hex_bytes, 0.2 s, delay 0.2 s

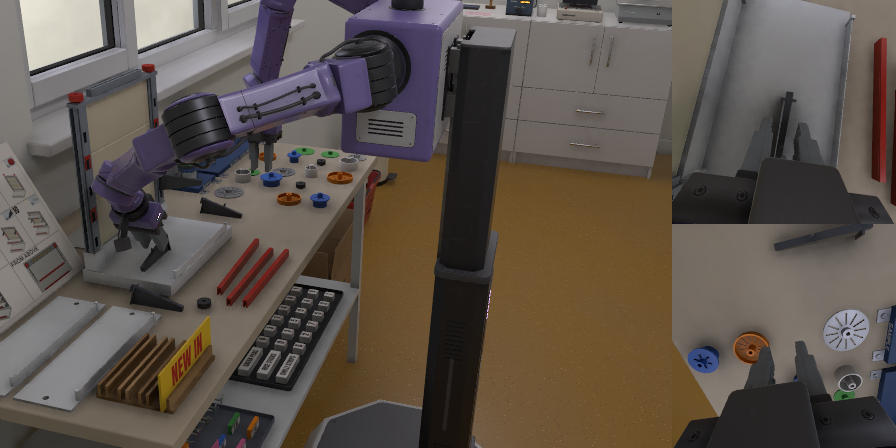R -171 658 1806, 0 100 1, -96 -1 27, 27. L -358 687 1406, 15 83 54, 96 0 -27, 27. Base. Camera 1521, 1 41 91, 100 -3 0

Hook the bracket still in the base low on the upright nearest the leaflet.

800800800800800800B6D8007FB837800800800B58800800800
